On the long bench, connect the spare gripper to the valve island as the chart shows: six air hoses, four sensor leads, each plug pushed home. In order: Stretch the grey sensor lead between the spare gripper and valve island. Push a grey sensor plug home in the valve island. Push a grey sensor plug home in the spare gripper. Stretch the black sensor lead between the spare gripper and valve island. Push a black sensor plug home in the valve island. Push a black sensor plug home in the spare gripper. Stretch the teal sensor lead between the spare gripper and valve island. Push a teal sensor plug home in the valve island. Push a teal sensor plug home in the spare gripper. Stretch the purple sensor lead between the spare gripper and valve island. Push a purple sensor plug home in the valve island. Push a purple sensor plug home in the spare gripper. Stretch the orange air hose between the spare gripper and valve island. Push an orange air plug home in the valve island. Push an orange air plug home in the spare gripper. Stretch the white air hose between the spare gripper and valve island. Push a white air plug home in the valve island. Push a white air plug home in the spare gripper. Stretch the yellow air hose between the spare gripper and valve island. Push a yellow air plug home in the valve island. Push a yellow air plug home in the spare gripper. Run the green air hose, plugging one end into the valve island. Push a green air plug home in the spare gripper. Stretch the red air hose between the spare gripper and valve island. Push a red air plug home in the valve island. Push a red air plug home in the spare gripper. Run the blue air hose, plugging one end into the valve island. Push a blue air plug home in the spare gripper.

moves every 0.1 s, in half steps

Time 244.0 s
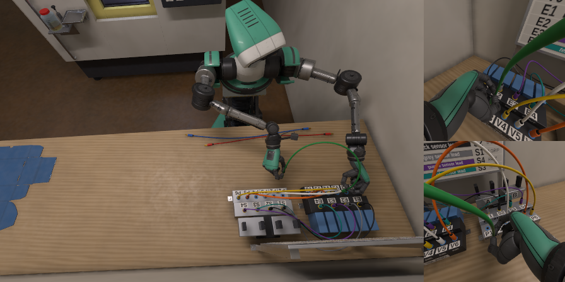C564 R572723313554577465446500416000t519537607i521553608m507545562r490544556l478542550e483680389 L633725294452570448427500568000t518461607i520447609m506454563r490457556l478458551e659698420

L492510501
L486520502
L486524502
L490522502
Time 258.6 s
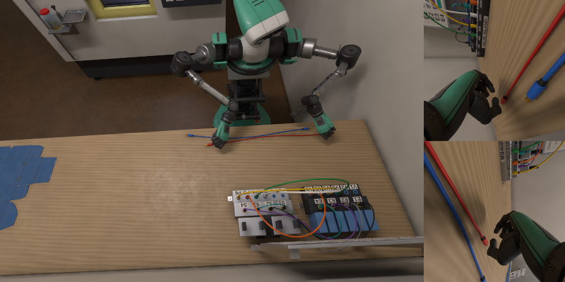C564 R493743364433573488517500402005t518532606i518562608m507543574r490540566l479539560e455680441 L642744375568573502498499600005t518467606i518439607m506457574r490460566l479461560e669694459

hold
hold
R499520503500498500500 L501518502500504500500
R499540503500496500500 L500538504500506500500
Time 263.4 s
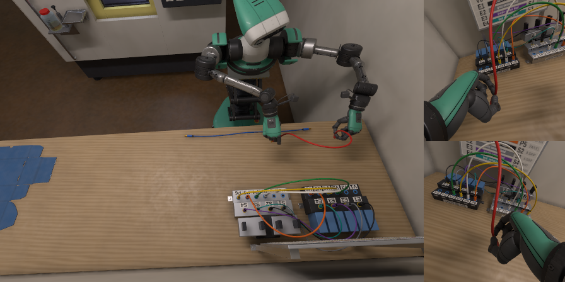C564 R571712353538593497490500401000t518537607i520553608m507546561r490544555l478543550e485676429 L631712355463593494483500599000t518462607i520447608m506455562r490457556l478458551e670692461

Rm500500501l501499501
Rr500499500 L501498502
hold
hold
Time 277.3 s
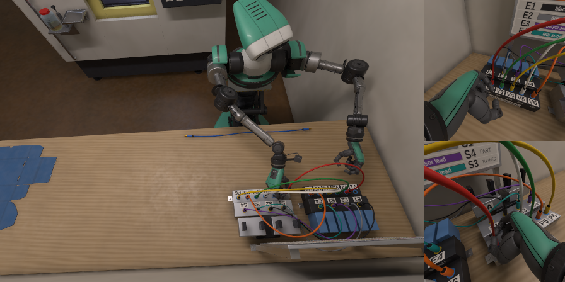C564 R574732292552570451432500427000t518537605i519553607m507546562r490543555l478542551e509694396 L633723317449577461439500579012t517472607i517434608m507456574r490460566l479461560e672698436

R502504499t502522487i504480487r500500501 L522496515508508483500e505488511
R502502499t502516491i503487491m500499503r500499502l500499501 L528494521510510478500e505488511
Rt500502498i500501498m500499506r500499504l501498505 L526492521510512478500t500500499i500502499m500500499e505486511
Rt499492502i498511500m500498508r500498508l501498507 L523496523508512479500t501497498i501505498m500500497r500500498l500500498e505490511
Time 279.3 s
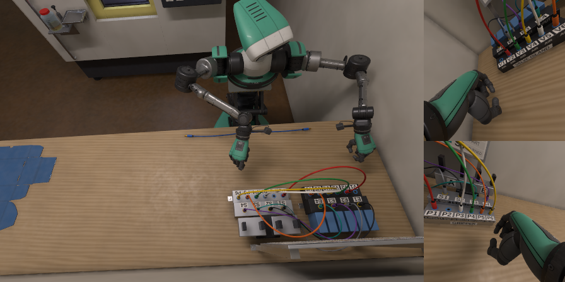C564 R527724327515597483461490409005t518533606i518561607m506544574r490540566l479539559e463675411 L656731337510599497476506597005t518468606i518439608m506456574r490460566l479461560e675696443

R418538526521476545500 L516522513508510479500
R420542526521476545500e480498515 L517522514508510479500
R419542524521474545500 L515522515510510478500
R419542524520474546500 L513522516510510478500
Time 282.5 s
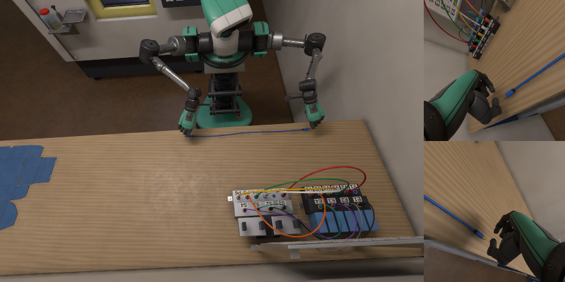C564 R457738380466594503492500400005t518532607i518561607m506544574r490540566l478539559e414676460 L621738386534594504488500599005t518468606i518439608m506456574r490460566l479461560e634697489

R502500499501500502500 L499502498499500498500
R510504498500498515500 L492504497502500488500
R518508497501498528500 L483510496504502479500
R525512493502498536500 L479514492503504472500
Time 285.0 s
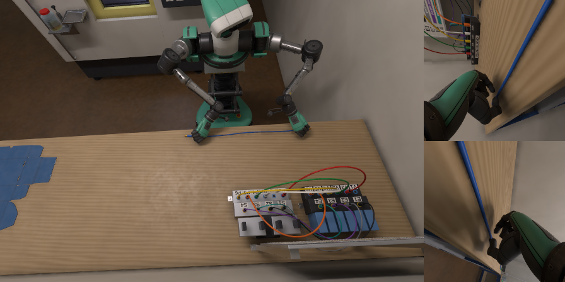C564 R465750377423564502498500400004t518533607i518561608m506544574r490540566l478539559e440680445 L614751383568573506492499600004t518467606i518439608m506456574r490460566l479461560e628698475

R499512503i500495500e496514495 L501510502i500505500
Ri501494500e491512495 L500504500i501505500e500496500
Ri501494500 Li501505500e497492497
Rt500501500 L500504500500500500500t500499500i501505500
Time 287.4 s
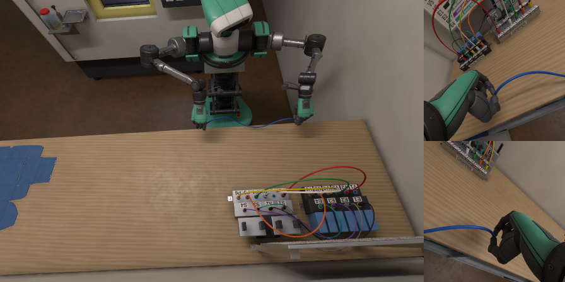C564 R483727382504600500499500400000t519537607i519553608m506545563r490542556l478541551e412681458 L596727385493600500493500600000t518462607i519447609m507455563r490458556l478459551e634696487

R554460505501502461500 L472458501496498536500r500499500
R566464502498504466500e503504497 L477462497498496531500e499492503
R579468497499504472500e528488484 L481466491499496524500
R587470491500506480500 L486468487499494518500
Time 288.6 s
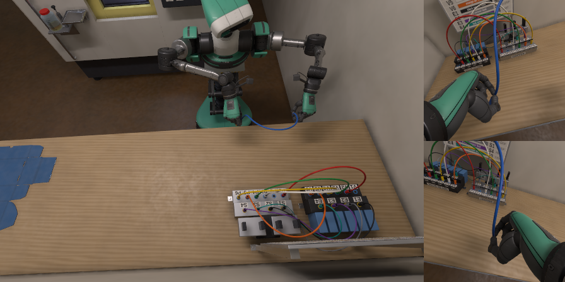C564 R528712377537593496489500401000t519538607i519553608m506545562r490543556l478541551e438676447 L588712379463593494483500599000t518462607i519447609m507455563r490457556l478459551e632693483

Rt500511494i502489494l500501499
hold
Ri502489493
B504503500
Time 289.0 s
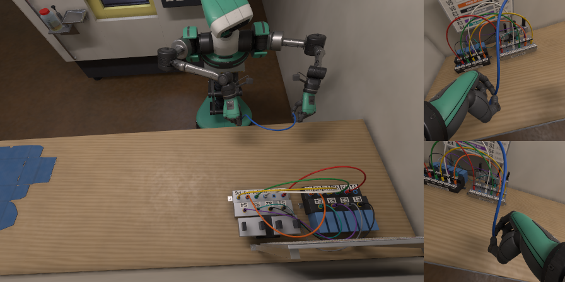C564 R528712377537593496489500401000t519537607i519553609m506545562r490543556l478542550e438676447 L588712379463593494483500599000t518462607i519447609m507455563r490457556l478459551e632693484

Rl500499501 B509507500
B515511499
B520515499
B525518500
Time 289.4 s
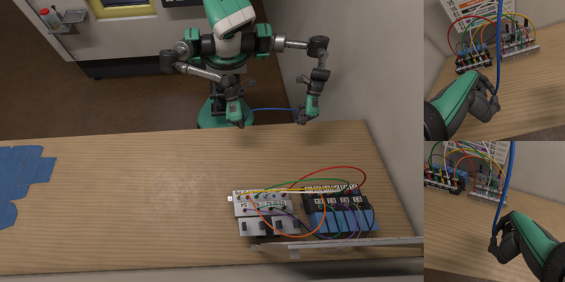C564 R531712372537593496489500401000t519537607i520553609m506545562r490543556l478542551e442676442 L592712374463593494483500599000t518462607i519447609m507455563r490457556l478459551e636693478

B528521500
B531524499
B534526499
B537528500
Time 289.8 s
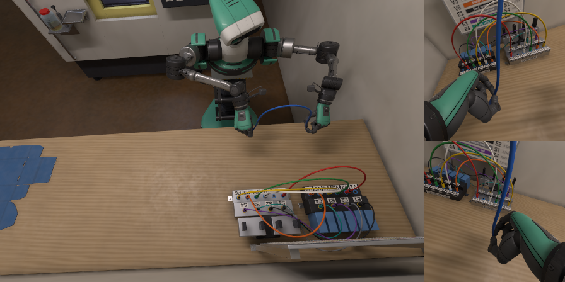C564 R541711360537593495489500401000t519537607i520553609m506545562r490543556l478541551e452676430 L602712362463593494484500599000t518462607i519447609m507455563r490457556l478459551e646693466

B539529500
B539529499
B538528499
B537528499
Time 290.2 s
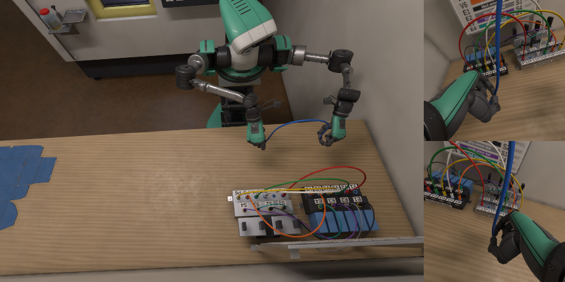C564 R553712344537593496489500401000t519537607i520553609m506545562r490543556l478541551e464676415 L614712346463593494484500599000t518462607i519447609m507455563r490457556l478459551e658693450

L499496503 B536527499
B533525499
B530522500
B525519500
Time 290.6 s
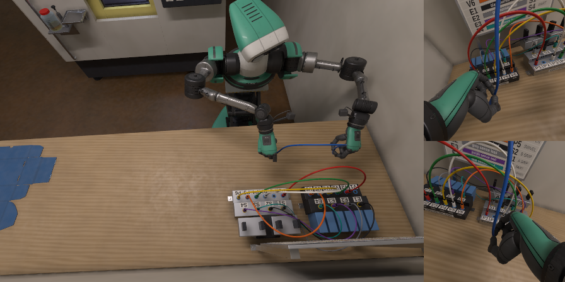C564 R564712331537593496489500401000t519537607i520553609m506545562r490543556l478541551e475676401 L625712332463593494484500599000t518462607i519447609m507455563r490457556l478459551e668693437

B521516500
B516512499
B511508500
B506504500
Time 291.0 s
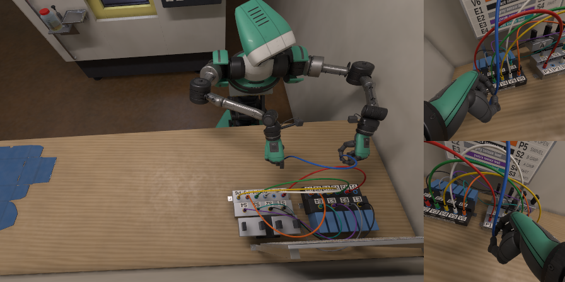C564 R569712324537593496488500401000t519537607i520553608m506545562r490543556l478541551e480676395 L630712325463593494484500599000t518462607i519447609m507455563r490457556l478459551e674693430

hold
hold
hold
hold
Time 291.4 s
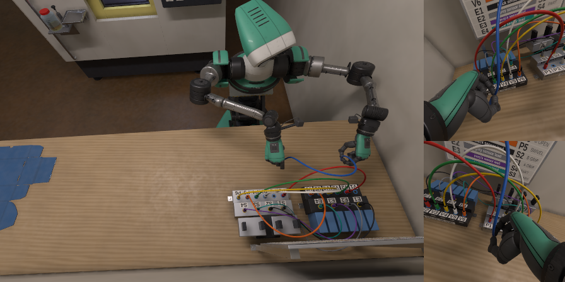C564 R569712324537593495488500401000t519537607i520553608m506545562r490543556l478541551e480676394 L630712325463593494484500599000t518462607i519447609m507455563r490457556l478459551e674693429

hold
hold
hold
hold
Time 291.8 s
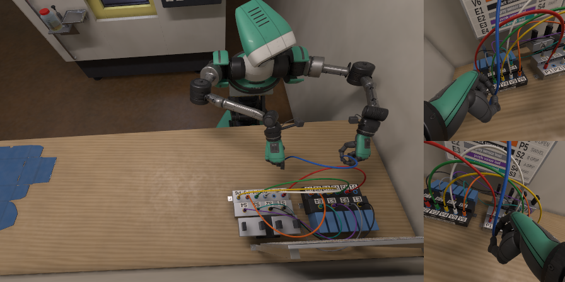C564 R569712324537593496488500401000t519537607i520553608m506545562r490543556l478541551e480676394 L630712325463593494484500599000t518462607i519447609m507455563r490457556l478459551e674693429

hold
R526506500498506494500 L531508476496490506500
R555514501497512488500 L561516450495480513500
R572520500496516486500t500513493i502488492 L579522436493476518500
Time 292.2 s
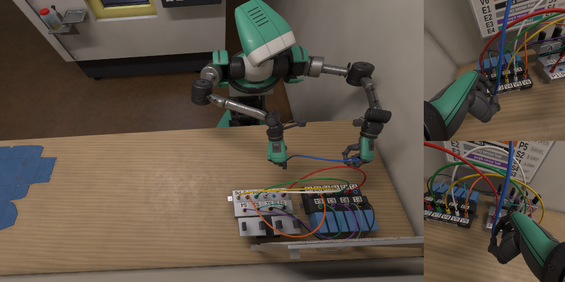C564 R574713324540591493485499401000t519537607i520553608m506545562r490543556l478541551e484677393 L636713320460591490478501597000t518462607i519447609m507455562r490457556l478459551e674694429

R569518499496518484500t500511493i501489493 L575522437492474517500t501487492i503513491
R559518496494518485500i502489493 L567520443490472517500t501485491i503515490
R550518494494518485500 L556518448489472515500t502483489i504517488
R539518490494520485500 L545520453489470515500t502481487i504518486
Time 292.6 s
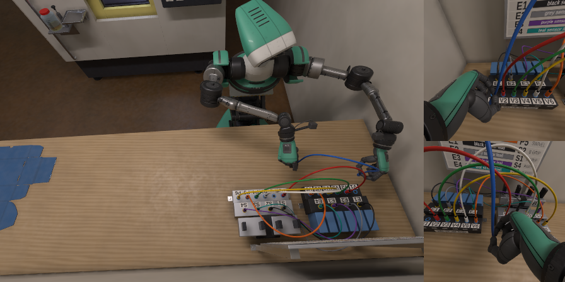C564 R587717322548586485472498404000t519537607i519553608m506545562r490543556l478541551e493678391 L649718308452584477460502592000t518462607i519447609m507455562r490457556l478459551e673697425

R528518484496522484500 L531520456489466515500t503479485i505520484
R516520480496524484500 L519520464490464517500t503478484e497502493
R507520475495526487500 L508520468490464517500e497498499
R502520475495528487500 L502520473489464515500t503480486i505519485
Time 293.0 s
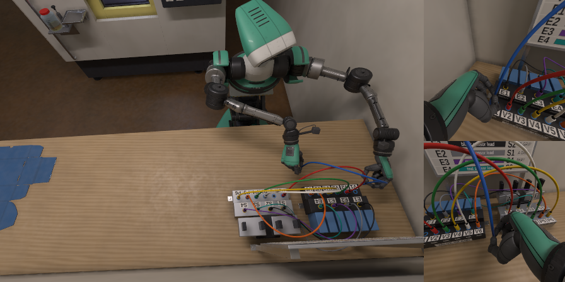C564 R592721318553581474457499410000t519537607i519553608m506545562r490543556l478541551e499680390 L654722299450576460439502579000t518461607i519447608m507455562r490457556l478459551e672698423

R501520476495526487500 L498518475491464515500t502484490i504516489r500499499l500499500
R500514485496516491500 L500512485493476509500t501488493i502512492m500499499l500499499
L499504494t501489494i502511493
R500498500500502500500
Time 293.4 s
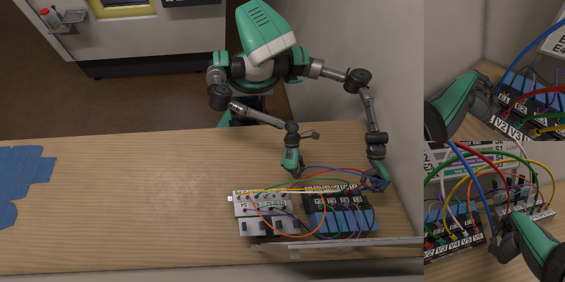C564 R592724314554576465446500416000t518537607i519553608m506545562r490543556l478541551e502682389 L654724295452571448427500568000t518462607i520447609m507454562r490456555l478458550e671698422

Lm500500501l500500501
hold
hold
Lr500501500
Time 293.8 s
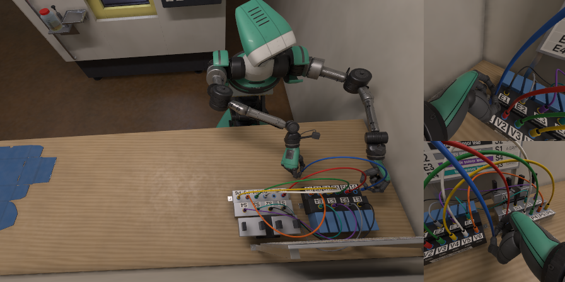C564 R592723314554577465446500416000t519537607i519553608m506545562r490543556l478541551e503682389 L654724295452571448427500568000t519462607i520447609m507454563r490456555l478458551e671698422

L500498500
hold
hold
L491510499
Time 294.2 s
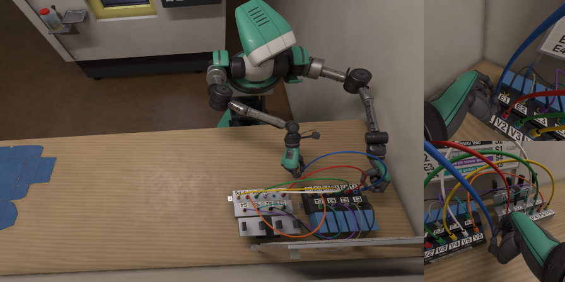C564 R592723314554577465446500416000t519537607i519553608m506545562r490543556l478541551e503682389 L654724295452571448427500568000t519462607i520447609m507454563r490457555l478458551e671698422

L484520498
L482524499
L489522500
L496522500
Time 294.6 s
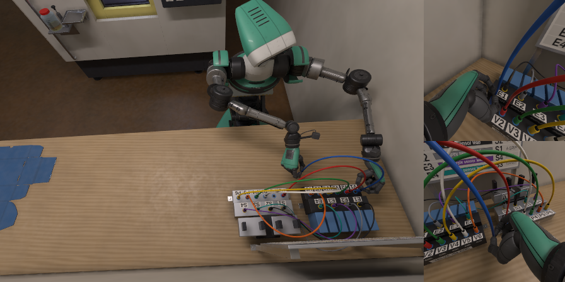C564 R592723314554577465446500416000t519537607i519553608m506545562r490543556l478541551e503682389 L651729294452571448427500568000t519462607i520447609m507454563r490457555l478458551e671699422

L500520500
hold
L501510502t501487492i502513491
Lt501485491i502515490
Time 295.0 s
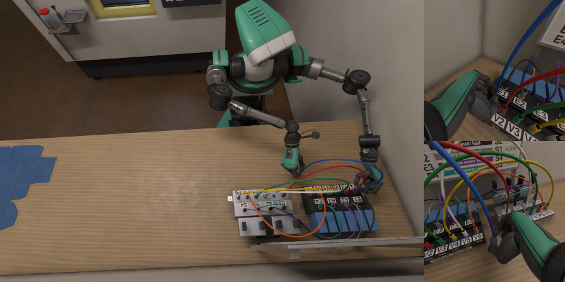C564 R592723314554577465446500416000t519537607i519553608m506545562r490543556l478541551e503682389 L651730295452570448427501568000t518462606i520447608m507454563r490457555l478458551e671700422

L503508501503500501500t502483489i503517488
Lt502481488i504518487
Lt503479486i505520485
L500508500t503478485i505520484
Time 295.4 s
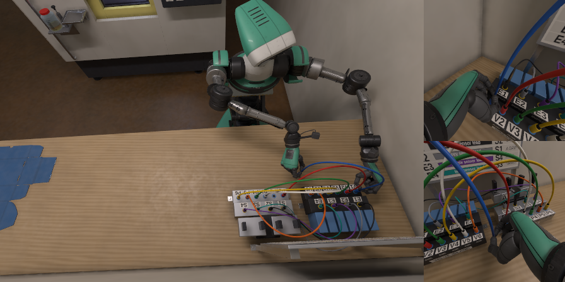C564 R592723314554577465446500416000t519537607i519553608m506545562r490543556l478541551e503682389 L651730295452570448427500568000t518461606i519447608m507454563r490457555l478458551e671700422

hold
hold
hold
L507510501
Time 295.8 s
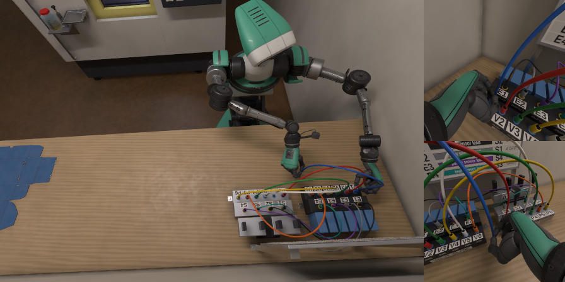C564 R592723314554577465446500416000t518537607i519553608m506545562r490543556l478541551e503682389 L651730294452570448427500568000t518461606i519447608m507454563r490457555l478458551e671700422

L513514501502498499500
L512520502
L504524498
L499526498
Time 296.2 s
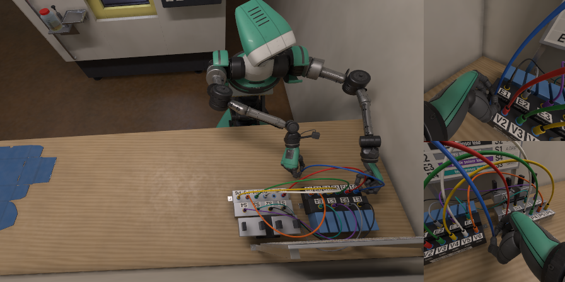C564 R592723314554577465446500416000t519537607i519553608m506545562r490543556l478541551e503682389 L652732294452570448426500568000t518461606i519447608m507454563r490457555l478458551e671701422

L499532498
L500536496
L502540495
L502540495
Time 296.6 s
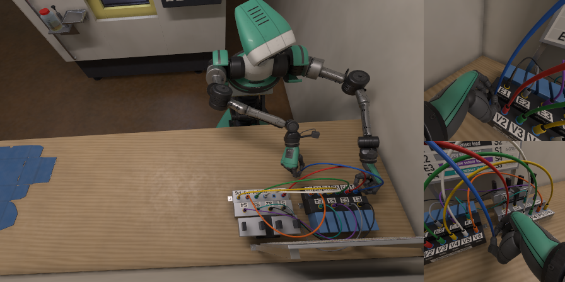C564 R592723315554576465446500416000t518537607i519553608m506545562r490543556l478541551e503682389 L652733294452570447426501568000t518461605i519447607m507454563r490457555l478458551e671702421

hold
hold
R486502488501504502500 L501522497
R471500482502506504500 L502512499i504520486l500501500
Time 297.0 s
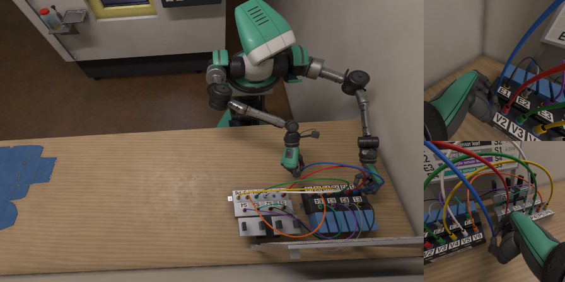C564 R591723314554577465445500416000t518537607i519553608m506545562r490543556l478541551e503682389 L652733294452570447426501568000t518461605i519447607m507454563r490457555l478458551e671702421

R461498480503508503500 L504508498t502485491i503513491m500501503r500501502l501501501
R462496482503508503500 L502506499t500499498i500499498m500501506r500501504l501502504
R462496483503508503500 Lt499509501i498488500m500501509r500502508l502503506
R462498483502508504500 Lt499511501i498487500m500501508r500501505l501502507
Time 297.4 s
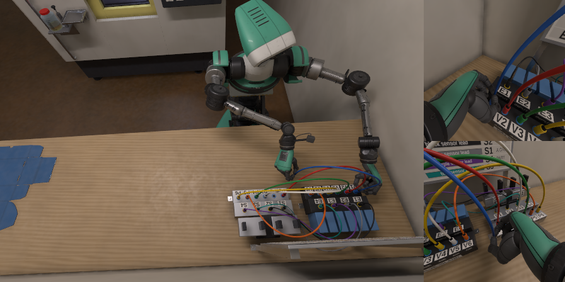C564 R583723310550578463440501420000t518537607i519553608m506545562r490543556l478541551e499681389 L652734294452571448426500568000t518463605i519444607m507456569r490459560l478460555e671702421

R462498483502510504500 Lt499512503i498487501
R461496484503510503500 Lt499505501i499496501r500500502l500500502
R461496484503508503500 L503494503t500501500m499500501l500500501
R461496486504508505500 L506488508t500499499i500502500r500500502e505490511
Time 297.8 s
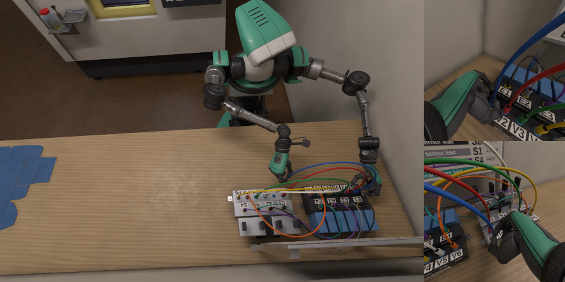C564 R575722307546580462436501424000t518537607i519553608m506545562r490543556l478541551e496681389 L652734294452571448426500568013t517473607i517433608m506457574r490459564l479461559e671702421

R461498484502508506500 L511476521m500500501r500500502
R462498483502508504500 L511466530500502500500t500499500
R462498483502508504500 L493466535502504499500
R467500484503508503500 L466472538503508497500
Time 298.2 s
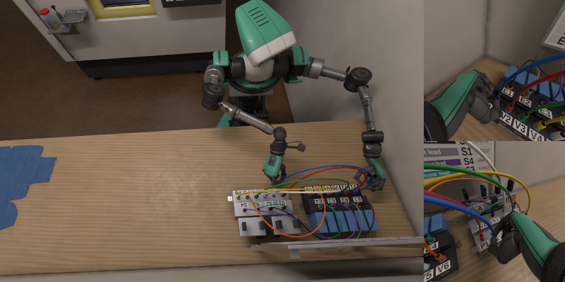C564 R567722303541582461431500427000t518537607i519553608m506545562r490543556l478541551e494681390 L654728300452571449427500568012t517472607i517434608m506457574r490459566l479461559e674700426

R474502479503506501500 L438480539503510497500
R480504474501504502500 L421486538505512496500
R489508470500504500500 L412490538505514496500
R495510467500502500500 L410490538505514496500e502490504
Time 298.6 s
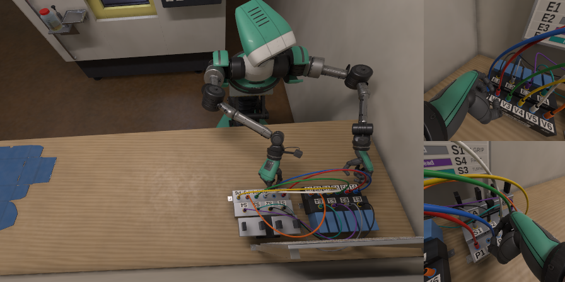C564 R562723298539583460429500430000t518537607i519553608m506545562r490543556l478541551e495683389 L639725308451574454433501574012t517472607i517434608m506457574r490459566l479461559e675699429

R498510466e526512495 L411490540505514496500e501486502
R499510468 L416490538505514496500
R501502478 L445490524504510498500
L479500511
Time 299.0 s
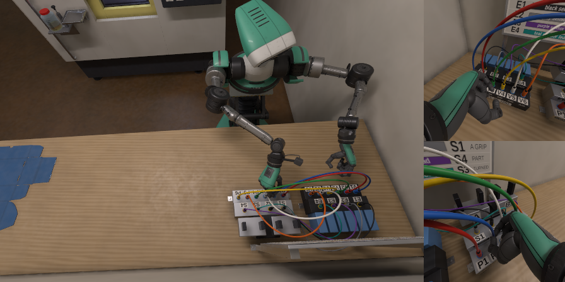C564 R562724292539583460429500430000t518537607i519553608m506545562r490543556l478541551e500685388 L623723315449576460439500579012t517472607i517434608m506457574r490459566l479461559e675697429

hold
hold
hold
hold
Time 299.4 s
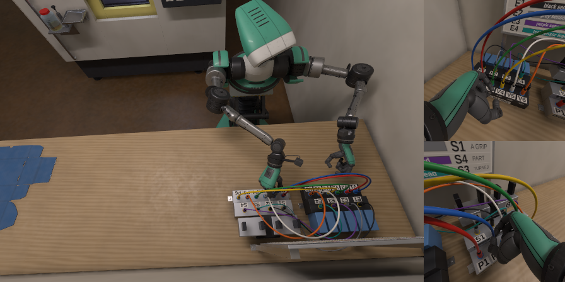C564 R563724292539583460429500430000t518537607i519553608m506545562r490543556l478541551e500685388 L623724316449577461439500579012t517472607i517434608m506457574r490459566l479461559e675697429

hold
hold
R502502499
R507506497
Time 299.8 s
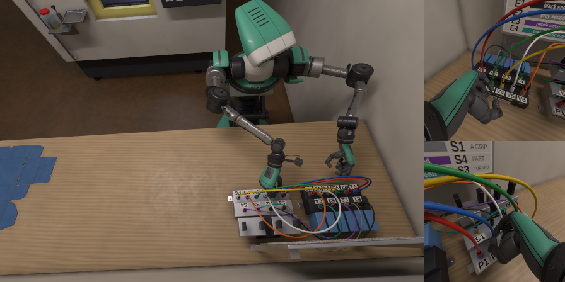C564 R563724292539583460429500430000t518537607i519553608m506545562r490543556l478541551e500685388 L623723316449577461439500580012t517472607i517434608m506457574r490459566l479461559e675697429

R515514494
R513518495
R507520497
R500518500t501513493i503488493
